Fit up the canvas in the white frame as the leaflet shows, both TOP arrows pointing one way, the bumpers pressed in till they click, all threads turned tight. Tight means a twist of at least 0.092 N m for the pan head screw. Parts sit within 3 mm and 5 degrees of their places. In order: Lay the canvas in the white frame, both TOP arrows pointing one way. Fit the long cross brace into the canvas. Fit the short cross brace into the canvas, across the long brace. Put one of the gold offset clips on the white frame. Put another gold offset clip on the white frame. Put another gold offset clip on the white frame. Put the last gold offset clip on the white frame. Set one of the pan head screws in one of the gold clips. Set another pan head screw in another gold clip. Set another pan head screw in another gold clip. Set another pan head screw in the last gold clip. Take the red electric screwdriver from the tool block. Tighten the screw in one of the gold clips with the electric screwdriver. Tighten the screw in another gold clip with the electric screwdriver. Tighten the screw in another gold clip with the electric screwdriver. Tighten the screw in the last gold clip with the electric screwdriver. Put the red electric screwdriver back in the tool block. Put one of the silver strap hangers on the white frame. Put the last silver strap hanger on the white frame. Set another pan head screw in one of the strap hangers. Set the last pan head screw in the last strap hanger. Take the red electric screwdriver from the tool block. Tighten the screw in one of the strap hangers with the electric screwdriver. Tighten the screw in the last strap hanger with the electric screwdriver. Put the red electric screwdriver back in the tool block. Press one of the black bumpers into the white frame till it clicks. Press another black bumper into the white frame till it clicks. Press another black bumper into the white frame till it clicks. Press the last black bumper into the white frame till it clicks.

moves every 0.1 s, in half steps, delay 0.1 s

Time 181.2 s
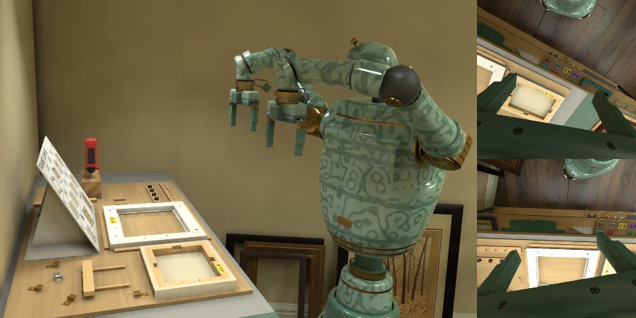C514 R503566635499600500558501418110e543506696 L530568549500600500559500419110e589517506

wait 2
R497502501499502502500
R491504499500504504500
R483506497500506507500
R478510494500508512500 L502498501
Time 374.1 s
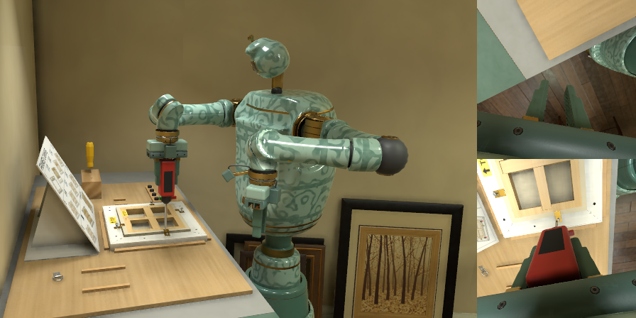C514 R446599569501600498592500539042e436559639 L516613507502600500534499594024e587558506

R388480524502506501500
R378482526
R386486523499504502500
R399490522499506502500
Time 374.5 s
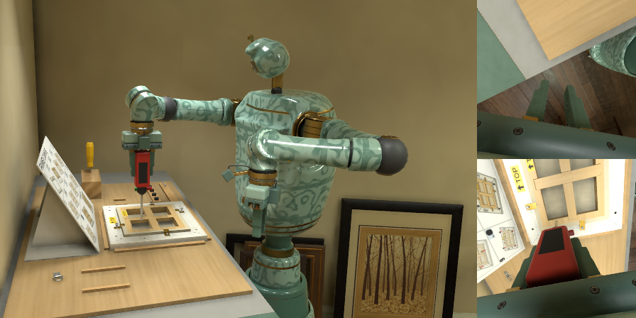C514 R424595574501600499593499536042e433553644 L515613507502600500534499594024e587558506

R431500515501504503500
R457506510
R482506503
hold
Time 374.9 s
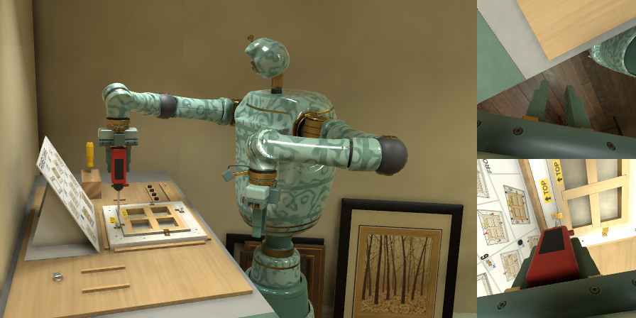C514 R408595577500600499594500534042e433552644 L515613507502600500534499594024e587558506

hold
hold
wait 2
R504496500
hold
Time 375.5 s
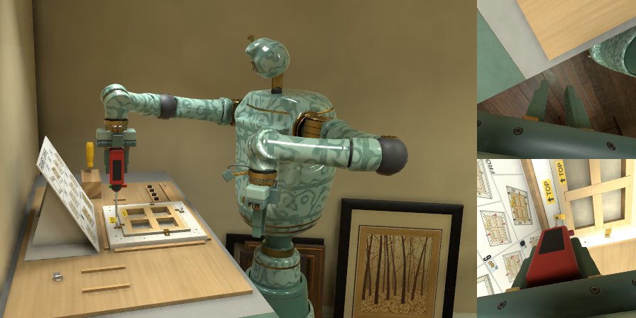C514 R408596577500600499594500534042e433552644 L515613507502600500534499594024e587558506

hold
hold
R501512503
R500524504
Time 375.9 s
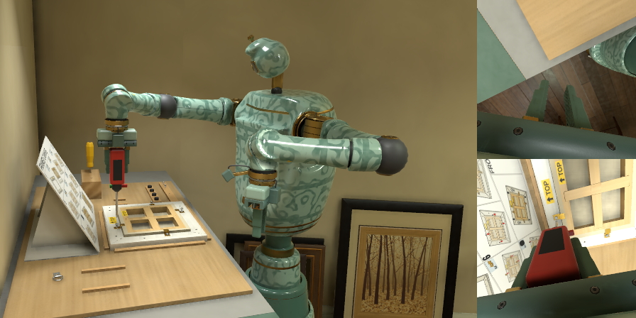C514 R408596577500600499594501534042e433553645 L516613507502600500534499594024e587558506

R500522504498500499500
R500510504
hold
hold
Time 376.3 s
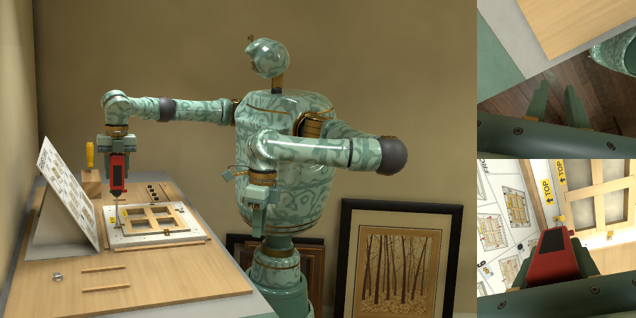C514 R408600578500600498594500534042e432555646 L515613507502600500534499594024e587558506

hold
R500500500
R500506500
R502510501
R502512501
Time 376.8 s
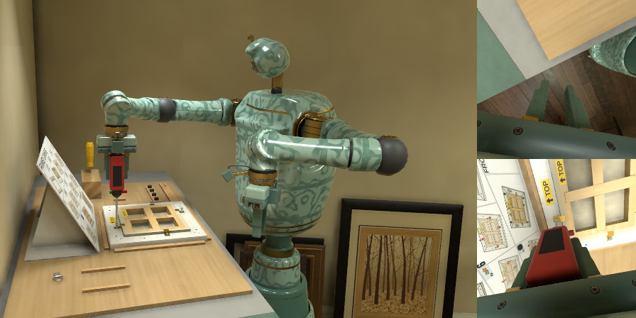C514 R407601578500600498594500534042e432555646 L515613507502600500534499594024e587558506

R502514501
R500518500
R500518500
hold
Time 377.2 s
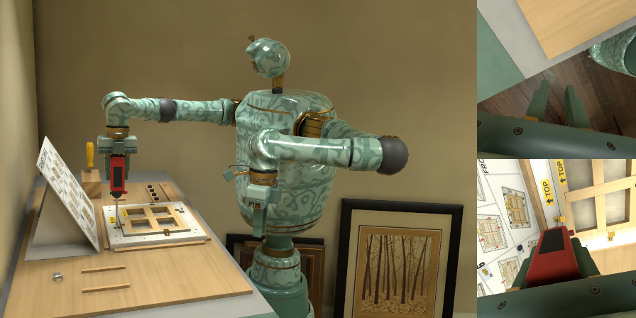C514 R408601578499600498594501534042e432556646 L516613507501600500534499594024e587558506

R500520500
hold
hold
hold
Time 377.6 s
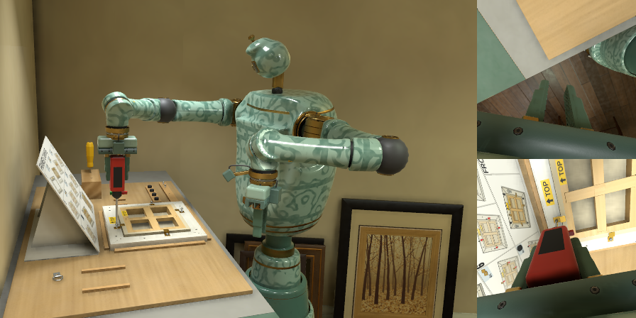C514 R408601578499600498594501534042e432556646 L516613507502600500534499594024e587558506

hold
R500518500
R500518500
hold
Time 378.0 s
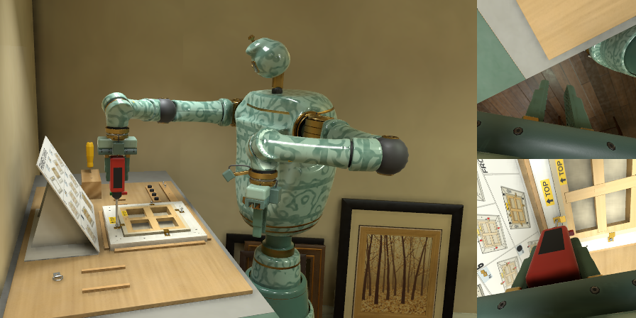C514 R408602578499600499594501534042e432556646 L516613507502600500534499594024e587558506

R500518500
hold
R500518500
hold
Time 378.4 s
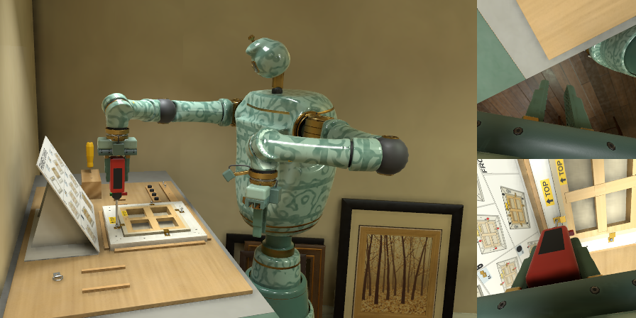C514 R408602578499600499594501534042e432556646 L516613507502600500534499594024e587558506

R500518500
hold
R500518500
hold
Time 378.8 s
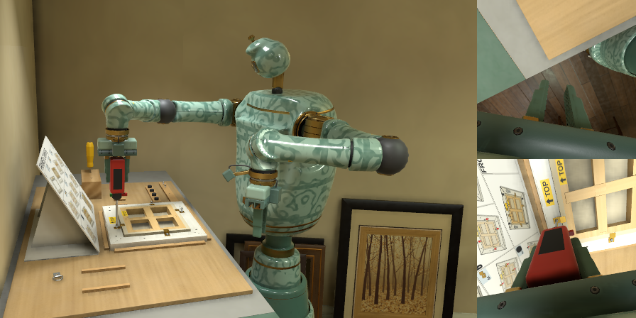C514 R408603578499600499594501534042e432557646 L516613507502600500534499594024e587558506

R500518500
hold
R500518500
hold
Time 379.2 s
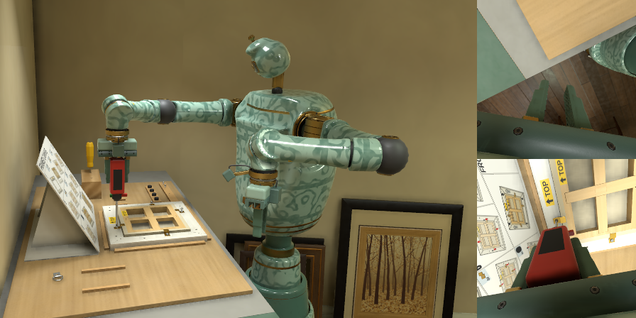C514 R408603578499600499594501534042e432557646 L516613507502600500534499594024e587558506

R500518500
hold
R500516500
R500518500
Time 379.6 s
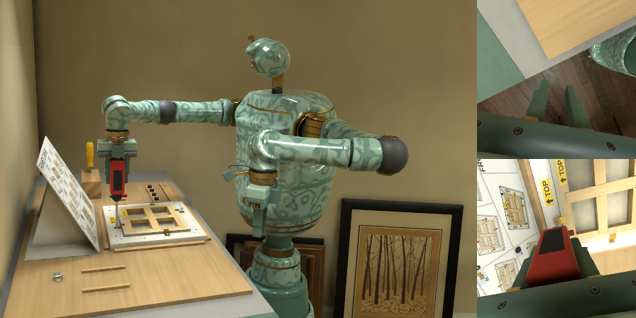C514 R408604578499600499594501535041e432557646 L516613507502600500534499594024e587558506

hold
hold
R500520500
hold
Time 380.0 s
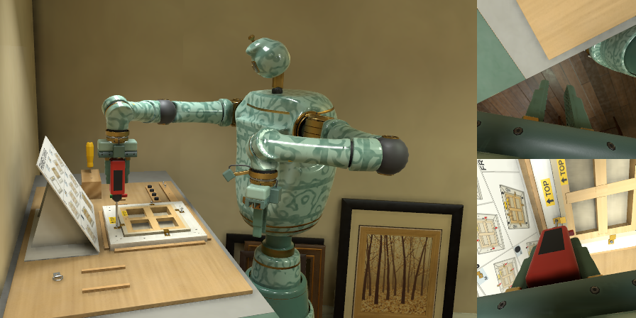C514 R408604578499600499593501536042e432557646 L516613507501600500534499594024e587558506

hold
hold
R500516500499500497500
R500512500499496497500
R500508500499494497500
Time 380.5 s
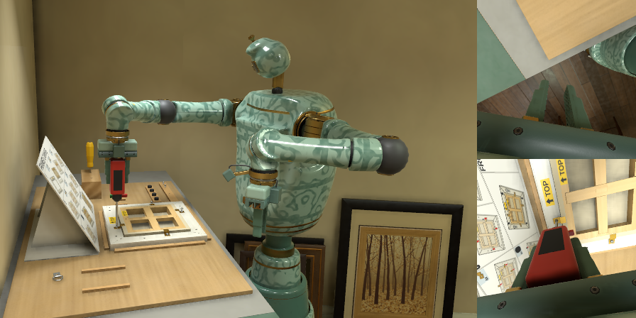C514 R408604578499600498594501535042e432557646 L516613507502600500534499594024e587558506

R500502500499494497500
R500496500
R502490501
hold
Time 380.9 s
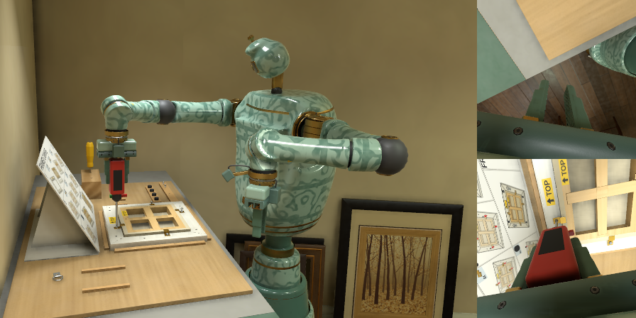C514 R407604578500600499592500538042e432557646 L515613507502600500534499594024e587558506

R502492501
hold
hold
R502490501
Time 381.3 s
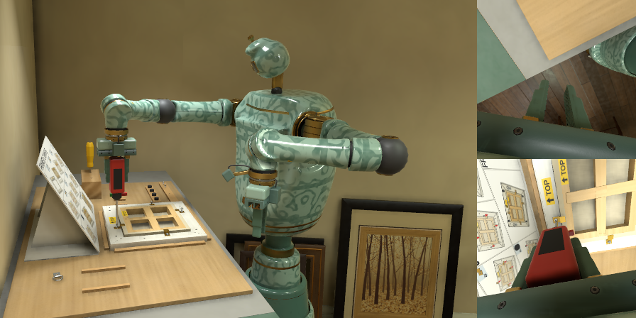C514 R407603578501600498592500538042e432556646 L516613507502600500534499594024e587558506

R503484502
R510478511
R522476522
R542478539
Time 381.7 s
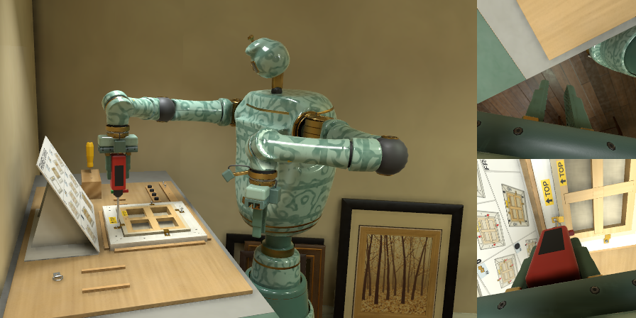C514 R409600579500600498592500538042e431555647 L516613507502600500534499594024e587558506

R560484556500502500500
R576488573
R584488582501504498500
R587488584
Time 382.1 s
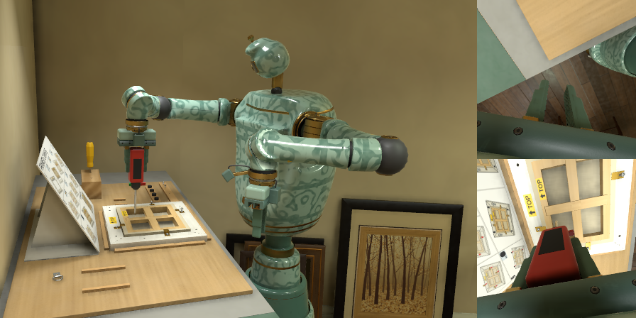C514 R422597591499600498593502538042e425555660 L515613507502600500534499594024e587558506

R589488585
R590488583504502498500
R588490582504504498500
R579492575
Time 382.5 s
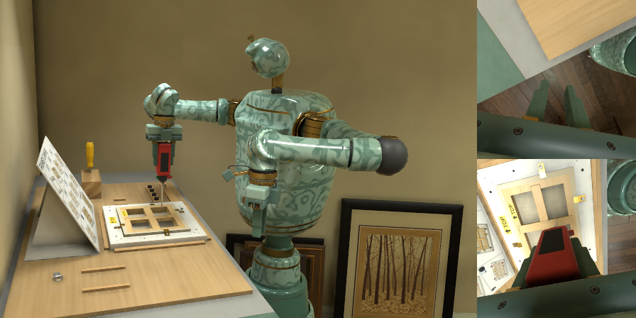C514 R441595608499600498593501535042e422557674 L516613507502600500534499594024e587558506

R565496564501502498500
R547504546
R529510526
R513508510
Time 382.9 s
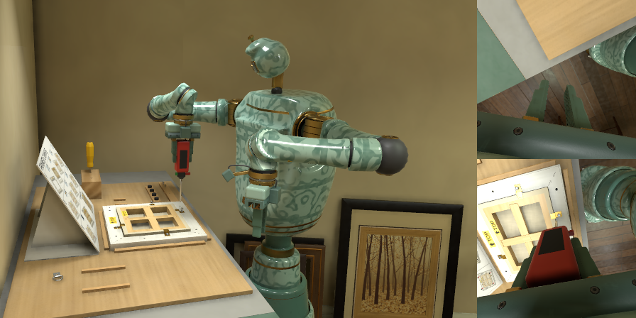C514 R453595620499600499594501534042e422560681 L516613507502600500534499594024e587558506

hold
R502498501
hold
R502500501
R501510503
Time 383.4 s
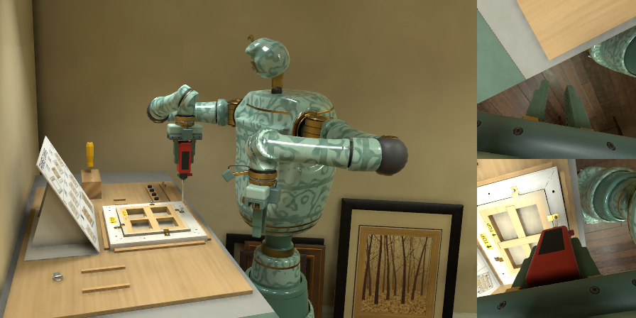C514 R454596620500600499594500534042e422561682 L516613507502600500534499594024e587558506

R499522506
R497520505
R498510503
R501502503e501512498
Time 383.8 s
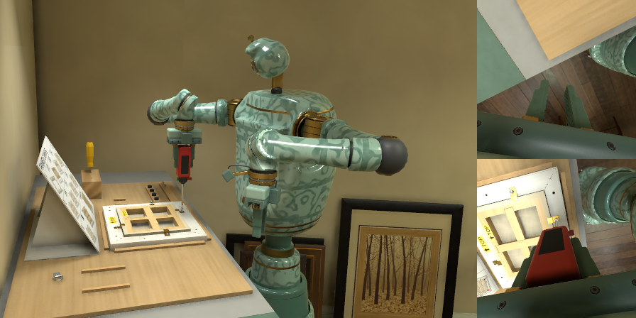C514 R453600621500600499594500534042e422564683 L515613507502600500534499594024e587558506

Re500510500
hold
hold
R500502500
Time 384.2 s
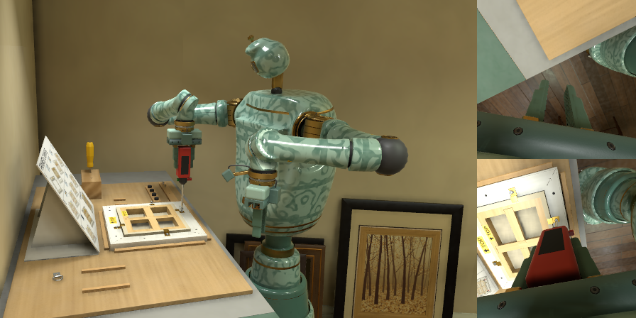C514 R453601621500600499594500534042e422565683 L515613507502600500534499594024e587558506

R500506500
R502510501
R502512501
R502514501
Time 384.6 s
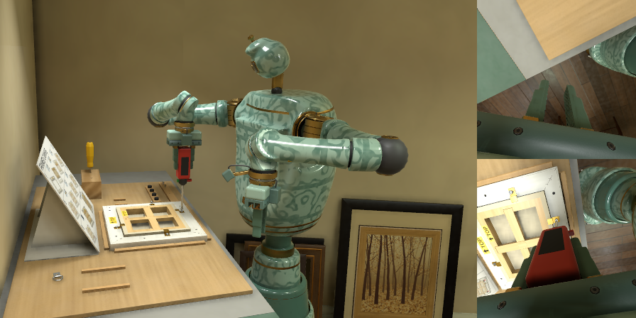C514 R453601621500600499594501534042e422566683 L516613507502600500534499594024e587558506

R500516500
hold
R500514500
hold
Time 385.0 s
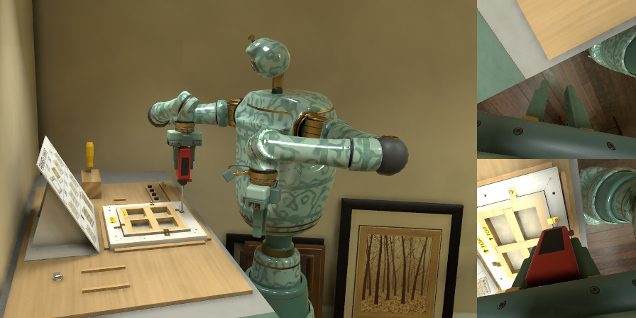C514 R453602621500600499594501534042e422566683 L516613507502600500534499594024e587558506

hold
R502514501
R502514501
R500514500
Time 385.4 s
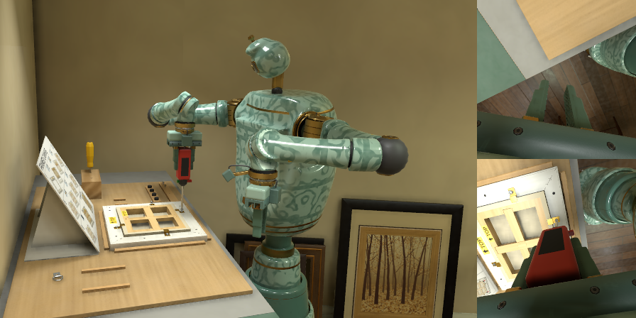C514 R453602621499600499594501534042e422566683 L516613507502600500534499594024e587558506

hold
R500514500
hold
R502514501
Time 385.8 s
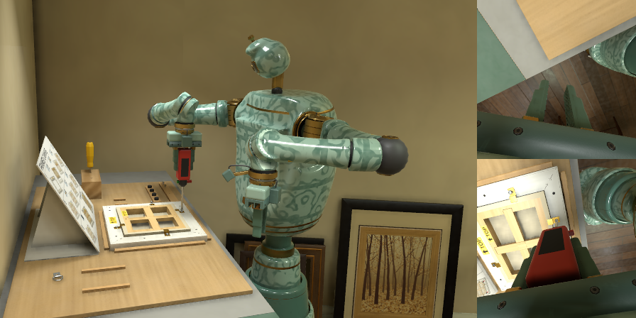C514 R453602621500600500594501534042e422566683 L516613507502600500534499594024e587558506

hold
hold
R499514502
hold
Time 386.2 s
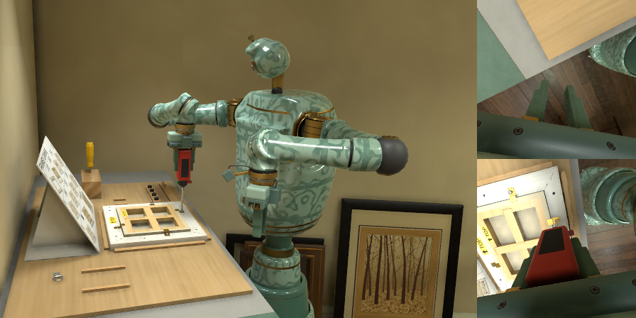C514 R453603621499600499594501534042e422566683 L516613507502600500534499594024e587558506

R500514500
hold
R500514500
hold
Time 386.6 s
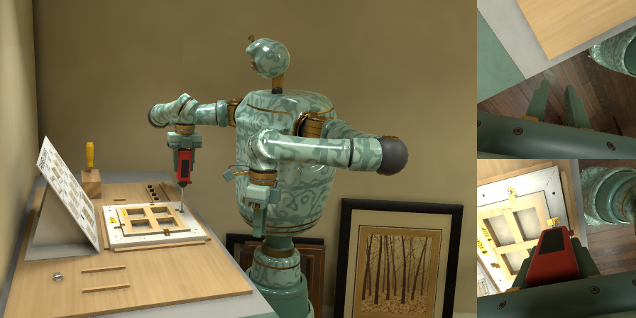C514 R453604621499600500594501534042e422567683 L516613507502600500534499594024e587558506

hold
R502514501
hold
R500514500
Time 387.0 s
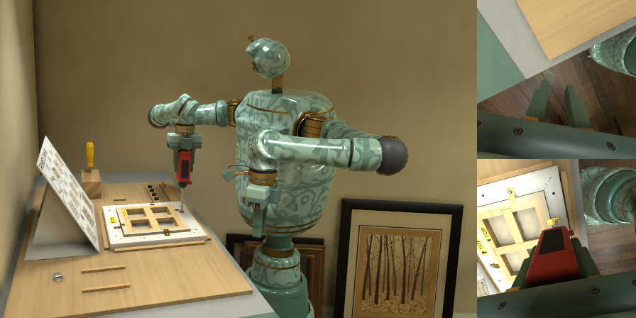C514 R453604621499600499594501534042e422567683 L516613507502600500534499594024e587558506

hold
hold
R500514500
hold
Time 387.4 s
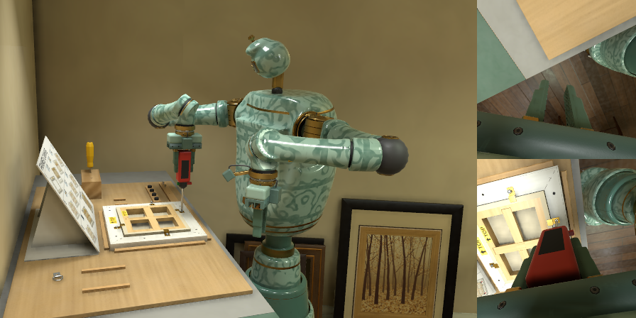C514 R453604621499600500593501535042e422567683 L516613507502600500534499594024e587558506

hold
hold
hold
hold
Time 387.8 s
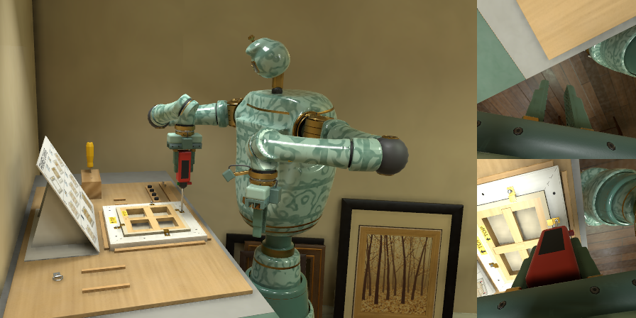C514 R453604621499600500593501536042e422567683 L516613507502600500534499594024e587558506

hold
R499512502498500499500
R499508502498496499500
R500502500
R500498500498496499500
R500492500
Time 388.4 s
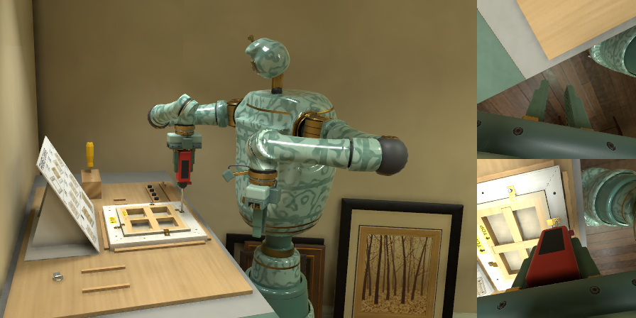C514 R453604621500600499593501537042e422567684 L516613507502600500534499594024e587558506

R502486501
R502488501500500500500
R502494501
hold
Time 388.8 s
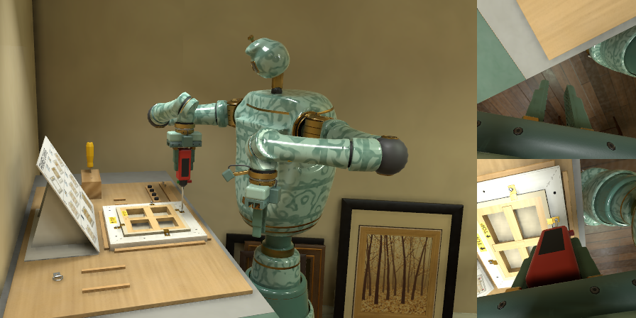C514 R453603621500600499592500538042e422566684 L516613507502600500534499594024e587558506

hold
R490482506
R471466513
R437464528500502500500
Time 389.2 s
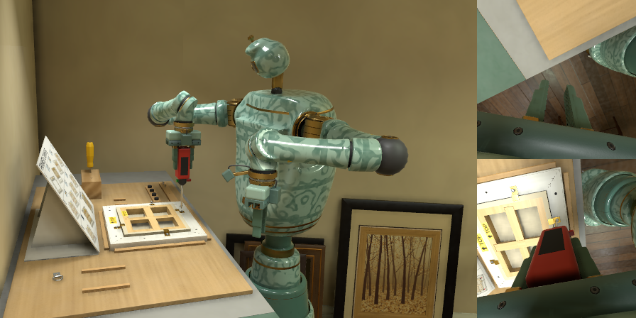C514 R451599622500600499592500538042e422564686 L516613507502600500534499594024e587558506

R406472542500506500500
R391478547500508500500
R399484545502506501500
R426496531501504503500
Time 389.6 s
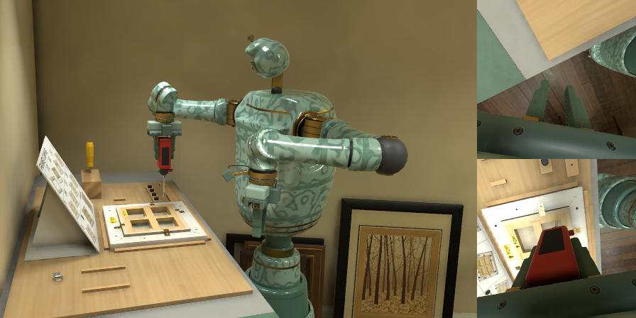C514 R430595632501600499594500535042e424558701 L515613507502600500534499594024e587558506

R457508518
R481508509
R494502503
hold
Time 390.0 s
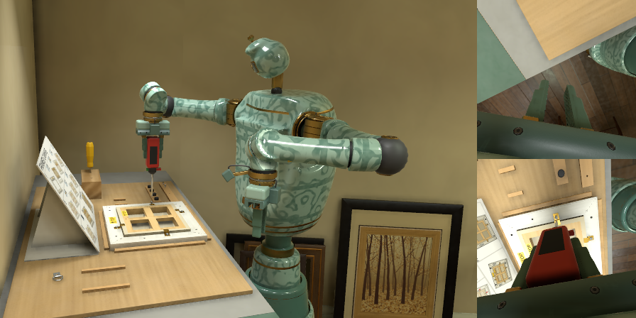C514 R424596634500600499594501534042e424559704 L515613507502600500534499594024e587558506

hold
R501510503
R499520506
R499520506
